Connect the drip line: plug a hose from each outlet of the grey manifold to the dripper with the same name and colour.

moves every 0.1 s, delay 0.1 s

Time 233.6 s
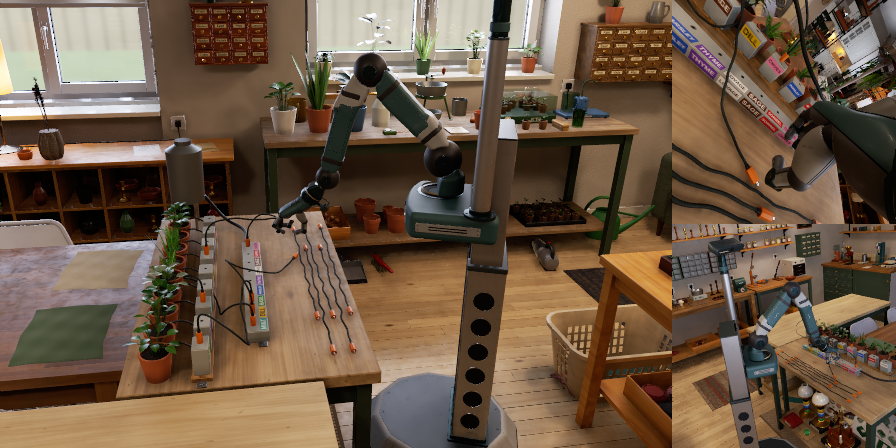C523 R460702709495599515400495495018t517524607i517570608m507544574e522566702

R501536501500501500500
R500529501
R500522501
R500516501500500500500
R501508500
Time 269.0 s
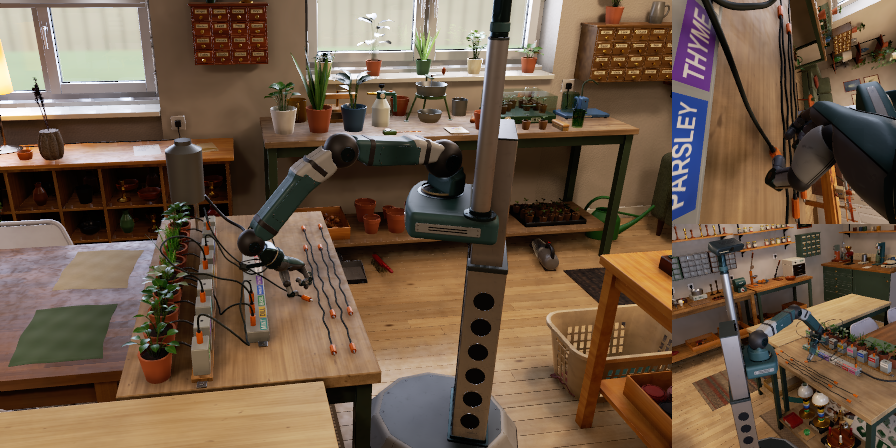C523 R473719647539588475559496581017t517524606i517570608m506543575e501615661

R500515500
R500514500i501495500
R500507501i501495500
Ri501495500
R501501500t500502500i500495500
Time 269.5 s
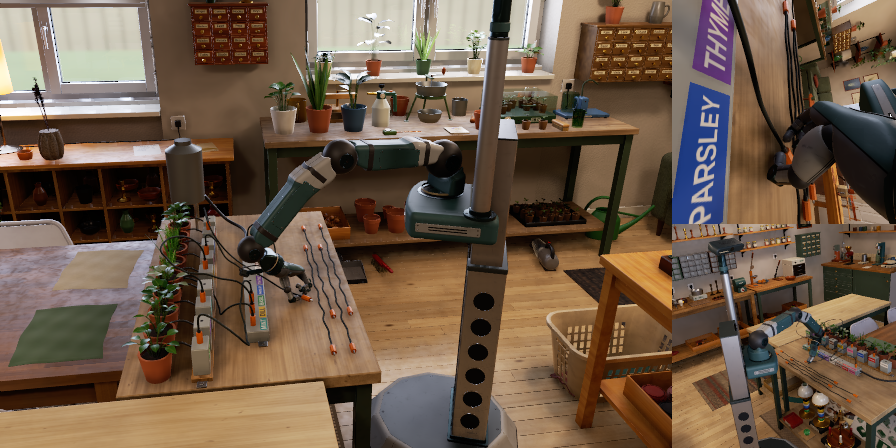C523 R473724647539589476559496580009t517529606i518563608m506543575e500619661

Rt500503500i500495500
R500500500t500504500i500495500
Rt501504500i501495500
Rt501504500i501495500
Ri501495500
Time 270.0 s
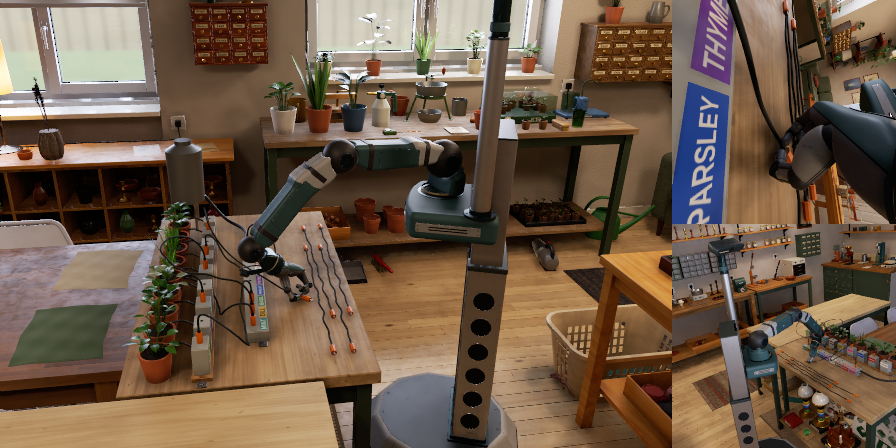C523 R473724647539589476559496580001t517534606i519556608m506543575e500619661

Rt500503500i500495500
Rt500502498i500497498m500500499
Rt501509495i502491494m500500497
Rt502516491i503485490
Rt502513493i502488492m500500497
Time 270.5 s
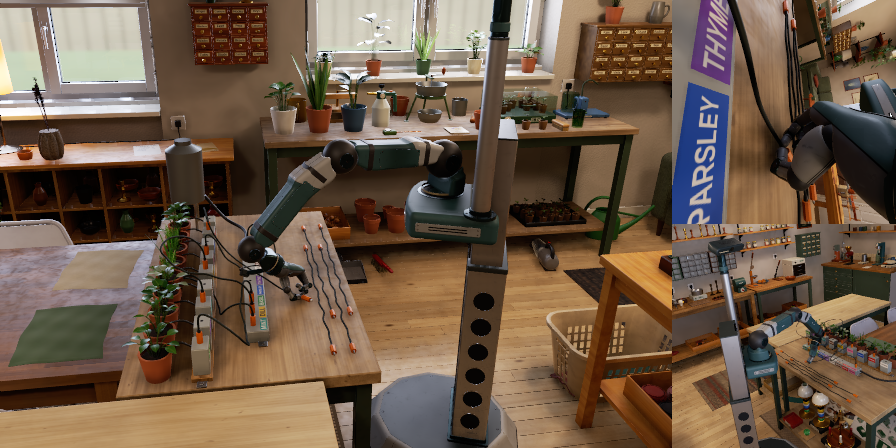C523 R473724647539589476559496580000t518536605i521552607m506543572e500619661

Ri501488492m500500497
Rt501509496i501491495m500500497
Rt501507497i501493496m500500497
R500499500m500500497
R500492501498499502500m500500497
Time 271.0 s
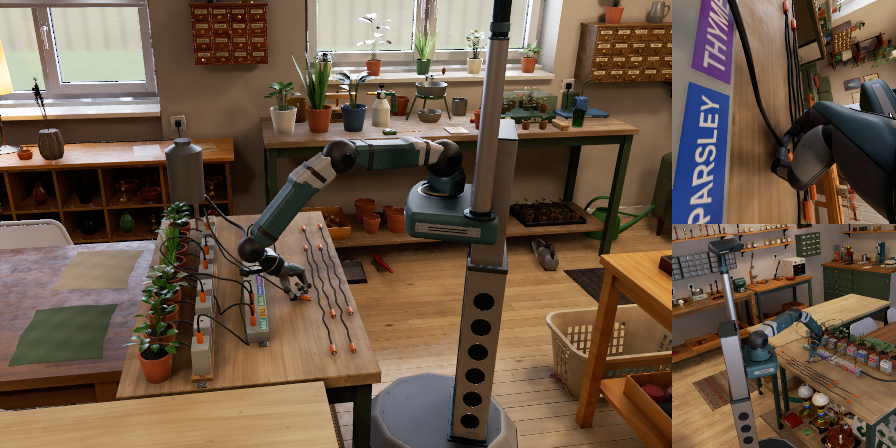C523 R473724647539589476559496580000t517536606i519552608m506543568e500619661

R499483503495498505500
R498470504492497509500m500500497
R498460505490496512500
R498450506488495515500t501509496i502492495m500501498
R497442508486493518500
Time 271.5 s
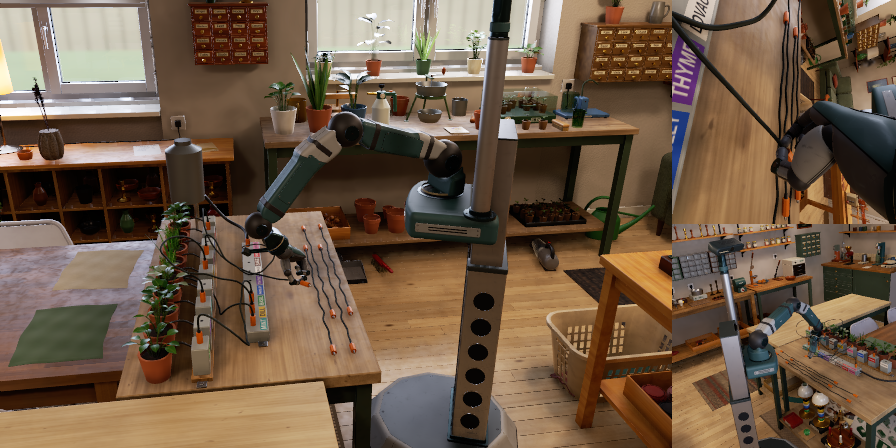C523 R472708648525590464553518583000t517536606i519552608m506544564e506593666

R495439512486492521500t502510495i502490494m500501499
R491439516486492523500t501512494i501488493m500501499
R484446523488494525500t502514493i502487492
R478452530490495526500t502513493
R473457535492495528500t502509496i502491495m500500499
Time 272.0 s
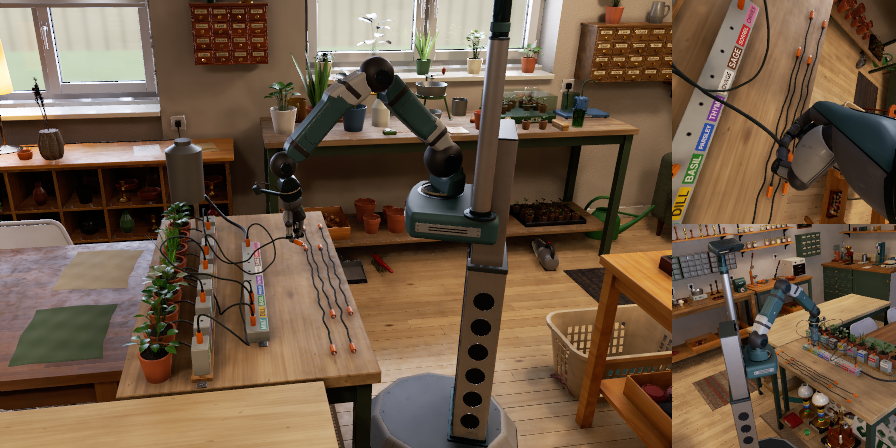C523 R464678658493583444526556579000t517536606i519552608m506545563e529561682

R471461536494495529500t501509496
R471466537497495530500
R471472538500495530500t501511494i502489493m500500501
R471481537502496529500t502513493i503488492
R471489536504496529500t502515492i503486491
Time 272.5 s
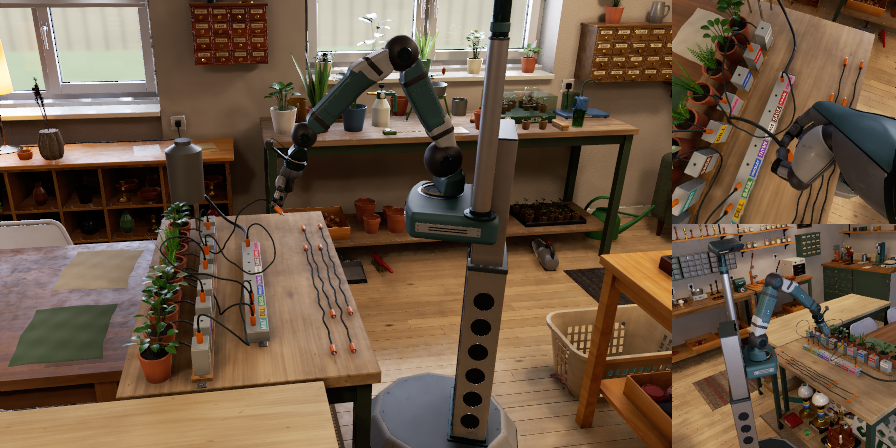C523 R449662675462568438489564576000t517536606i519552608m506545562e542553691

R471497536507496529500t502516491i503485490
R472502536509496529500t503518489i504484488
R472504535511497529500
R472508534512498528500
R474520532513499526500t503517490
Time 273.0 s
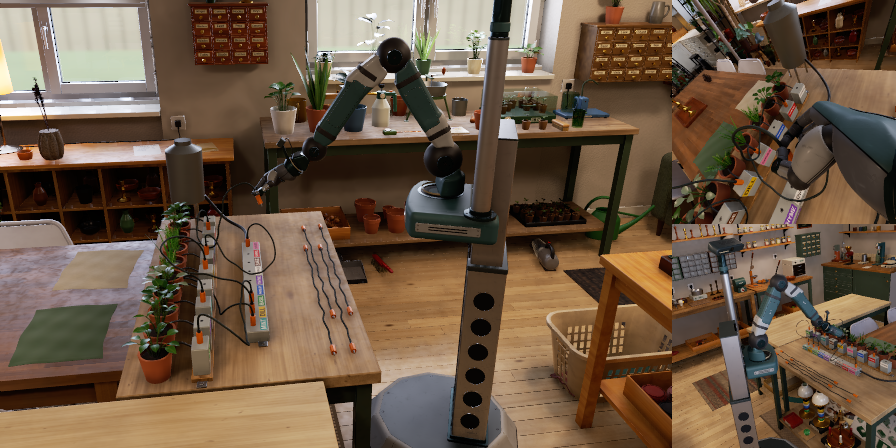C523 R433659692435550443456537582000t517537606i519552608m506545563e537555696

R476534529512500524500
R483548520509500517500
R492555511505500510500
R498554505502500505500
R499549503501500503500
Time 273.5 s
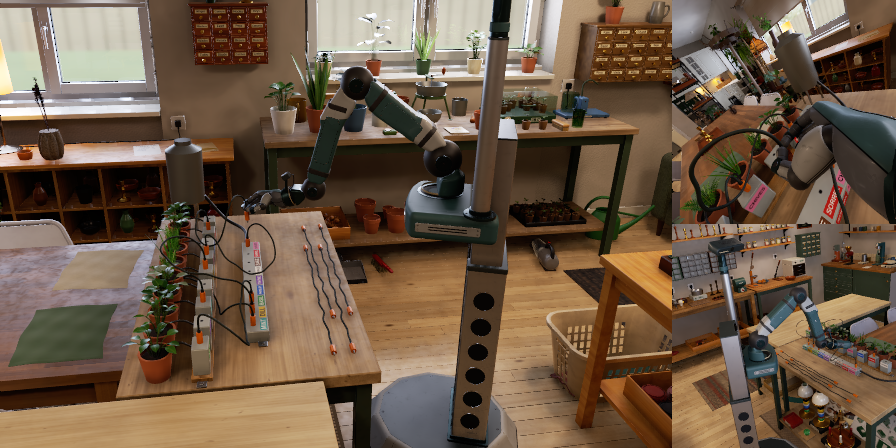C523 R424680703422537449448508585000t517537606i519552608m506545563e513575702

R499543503501500502500t502516491i503485490
R500537502t502512494i503488493m500500499
R500530502500500501500t501508496i501492495
R500525502t502510495i502490494
R500520501500500501500t501509496i500491495
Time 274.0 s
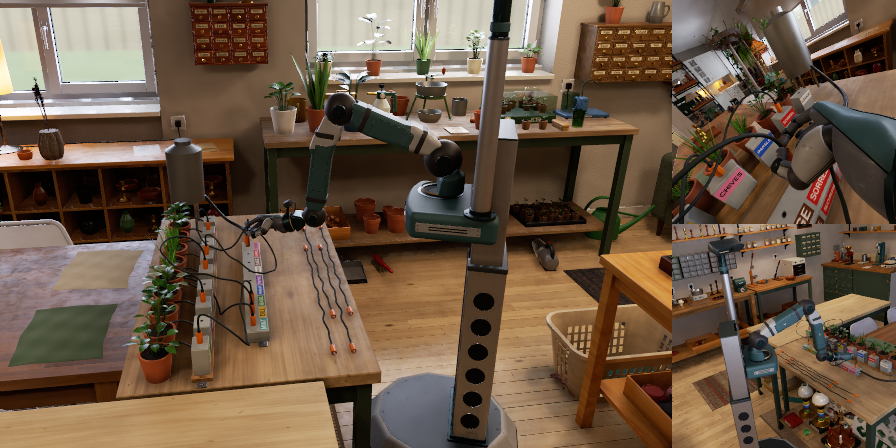C523 R423699703421535450448505585000t517536606i523551608m506545562e501595704

R499514500i497493495m500500501
R499508500i500492495
hold
hold
R500500499
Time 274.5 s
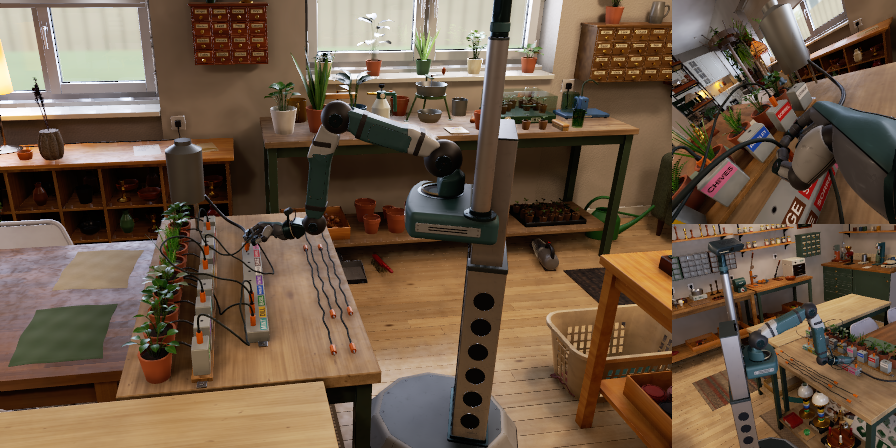C523 R423704704421535450448505585000t516536607i519552609m506545562e498601704

hold
hold
R500500498
hold
hold
R499500499
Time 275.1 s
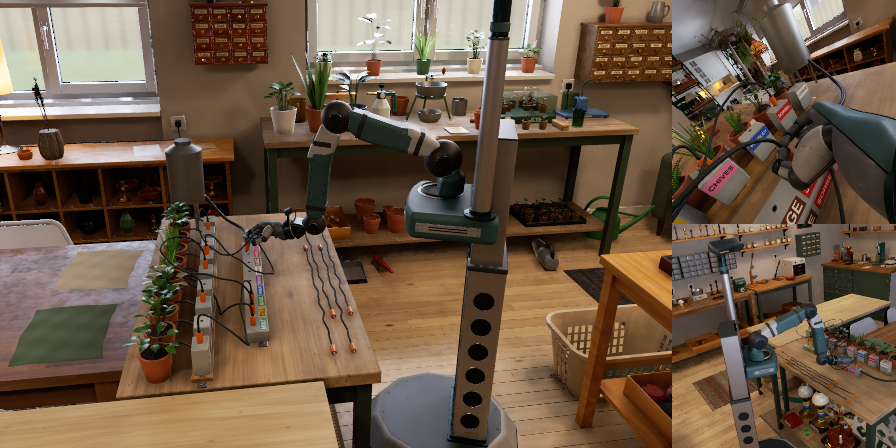C523 R423704704421535450448505585000t516536607i519552609m506545562e498601704

hold
hold
R500500499499500498500
R500500500498500495500
R500500500498500493500
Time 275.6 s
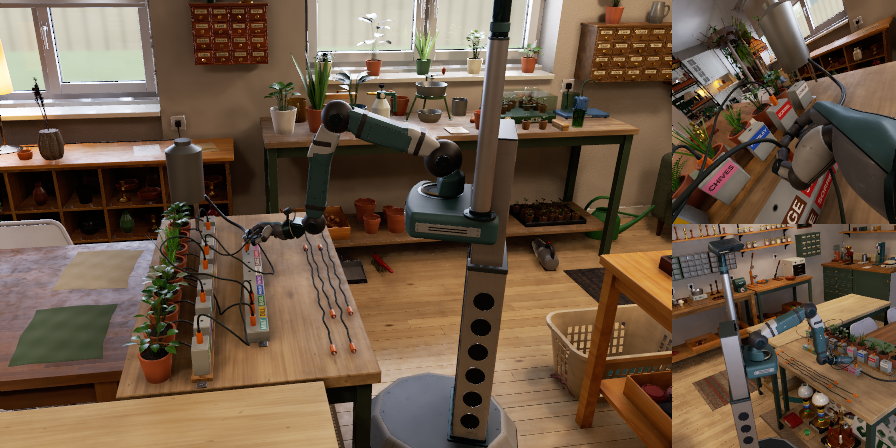C523 R423704703422536449448507585000t516536607i519552609m506545562e498601704

R500500500497500492500
R500500500497501493500
R499500500498500494500
hold
R500500500
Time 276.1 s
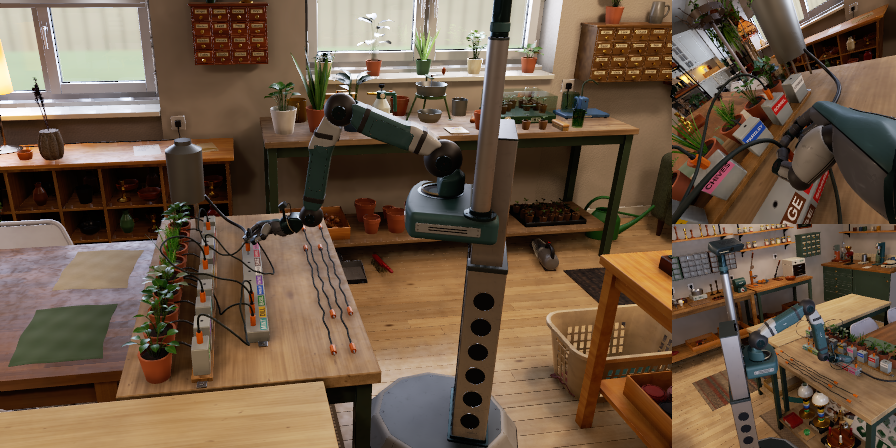C523 R423705704426543449450516585000t516536607i519552609m506545563e500595704

hold
hold
R500501499501499502500
R501502499502499505500
R501504499
R501505500
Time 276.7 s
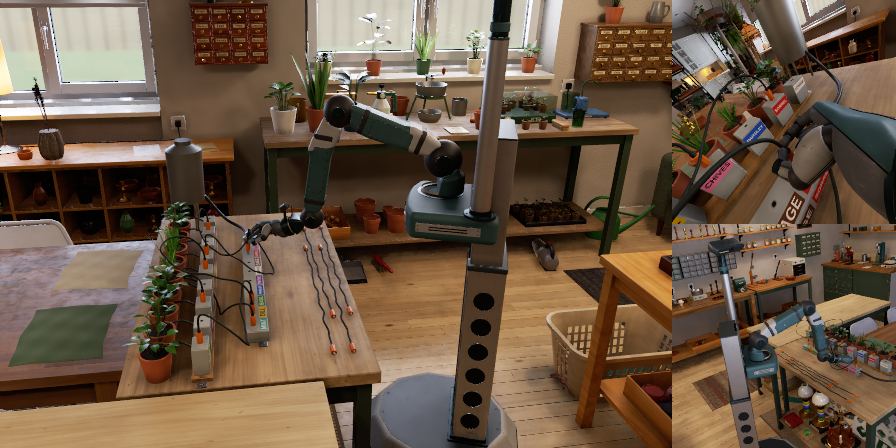C523 R424705703425541449449512585000t516536607i519552609m506545563e500597704

R500505500t503510495i502490494
R500505500t503512494i503489493
Rt503513493i503487491
Rt503515492i503486490
Rt503516491i503485489
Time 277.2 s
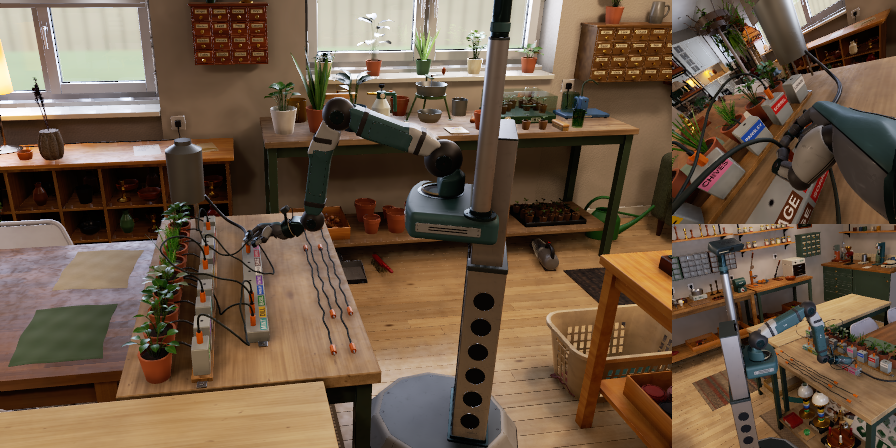C523 R424706704424541449449512585000t516536606i519552608m506545563e499599704

Rt504518489i504483487
R500503499i503484488
R500505500t503516491i503485489
R500508501t503514492i503486490
R500511501t503514493i503487491
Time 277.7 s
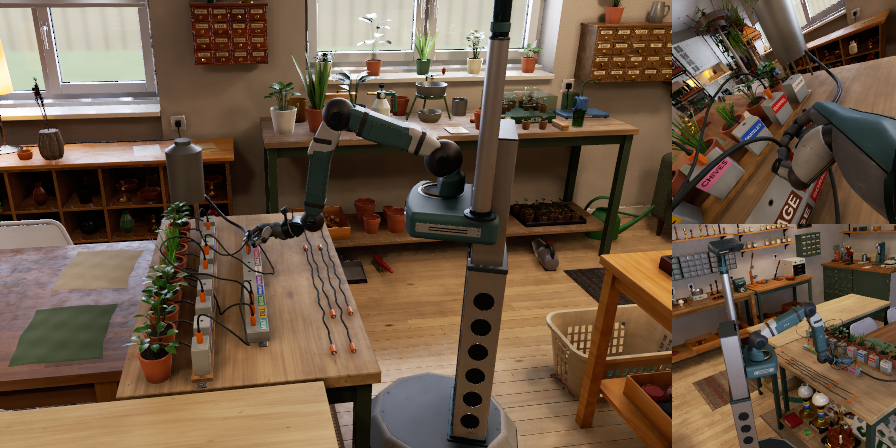C523 R424707704424541449449511585000t517537606i519552608m506545563e499600704

R500513501t503513493i503488492
R501514500t502513494
R501515499
Ri502489493
R502512499t502513495
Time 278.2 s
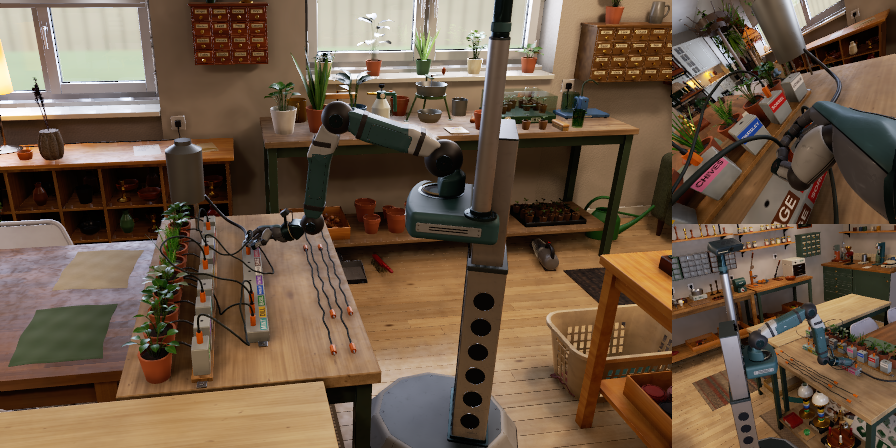C523 R423709704424540449449511585000t517536605i519552608m506545563e498602704

hold
Rt501512495
hold
R501505499t501509497i501492495m500500502
R499497500t499499500i499504499m500499506
R502494502500500500500t499491501i498515499m500499509
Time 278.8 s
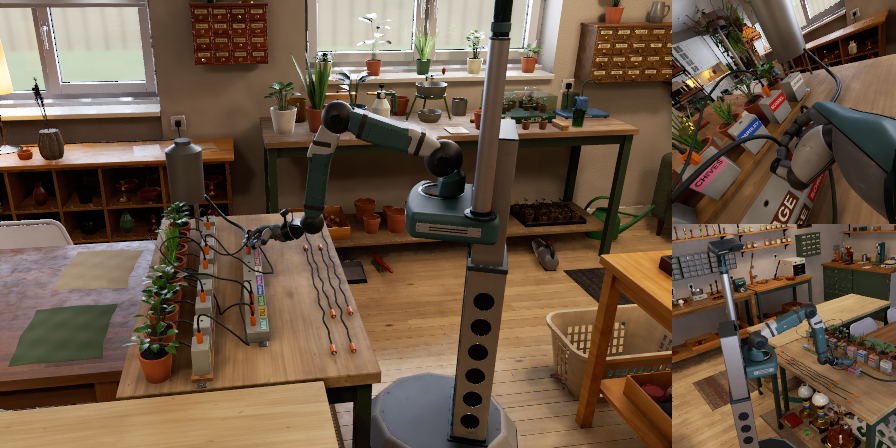C523 R423709704424541449449511585000t518536606i519552608m506545564e498601704

R508494504500501501500t499488501i498518500m500499506
R514492507499502500500t500489501i498517500m500500503
R518489510499503500500t500495500i498512500m500500505
R515480508500502500500m500500504
R507470505501501500500i499505500
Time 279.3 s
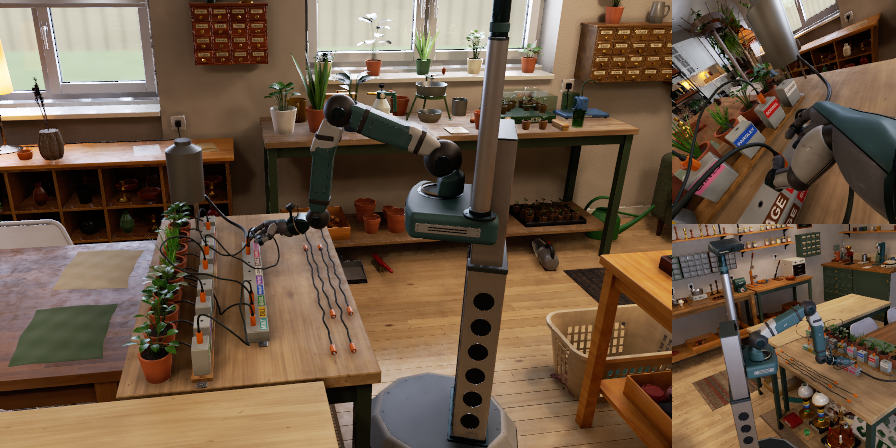C523 R429705707423541451452512587019t517523607i517572607m506543573e500597706

R503457501502499499500i500503500
R503448497503498498500i500499500
R508448484505495496500i501495500
R515455468508490495500
R521469454511486494500
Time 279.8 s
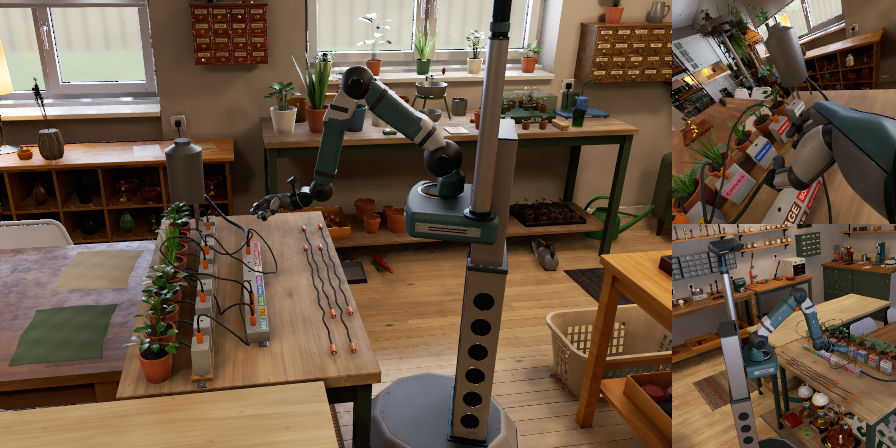C523 R432681704427547450448509585020t517523606i517572607m506544575e513575704

R525483446512483493500i500498500
R527493442512481493500
R527496440512480493500
R527497439511480494500
R528497438510479495500
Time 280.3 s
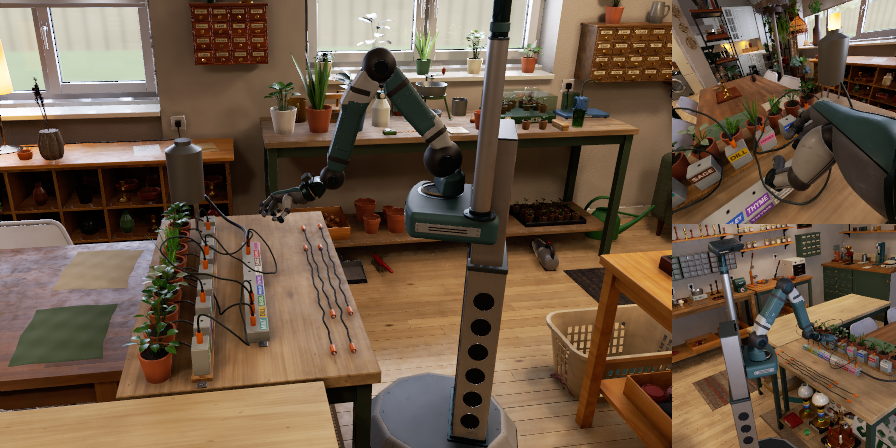C523 R448674673453568443422499563018t517524606i517570607m506544575e530560690

R529498438509479496500
R528499438509479497500
R529500437508479498500
R529500437508479498500
R529500437508479498500
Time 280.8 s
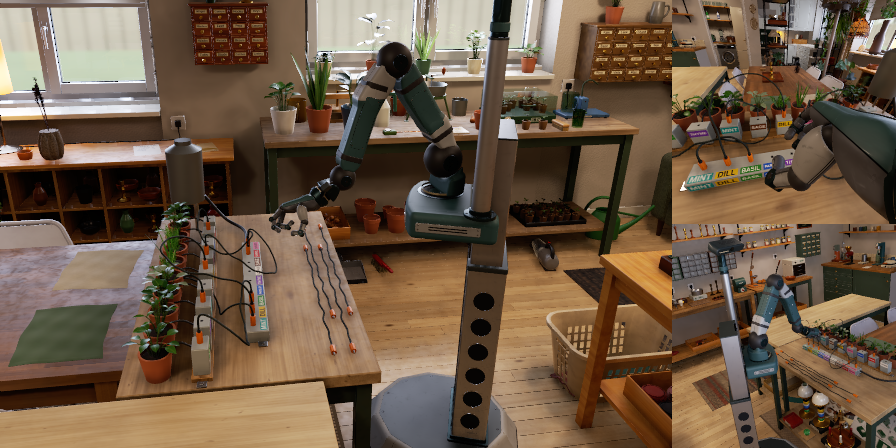C523 R464674643478579443405495530018t517524606i517570607m506544575e538556680

R529499437508478499500
R529500437508478500500
R530501437507479500500
R530501436506480500500
R530502437506480500500
